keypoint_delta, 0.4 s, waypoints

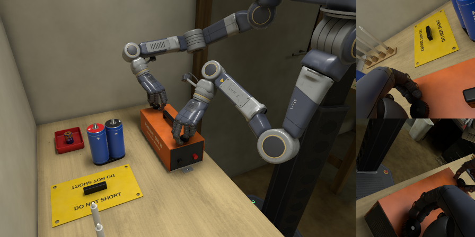R -81 484 916, 0 100 0, 82 0 -58, 35, tips 15 22 125, 24 72 126, 6 71 126, -10 40 66, -21 39 60. L 35 484 687, 0 100 0, 71 0 71, 36, tips 14 -21 124, 24 -72 125, 6 -72 126, -10 -41 66, -22 -39 60. Base. Camera 611, 1 51 86, 100 -3 0

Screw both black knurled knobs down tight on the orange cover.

R500500500509500494491500507t500506500i500494500m500494500r500500499l500500500 L500500500495501494506501506t501496500i500504500m500506499r500500500l500500500 B500500500
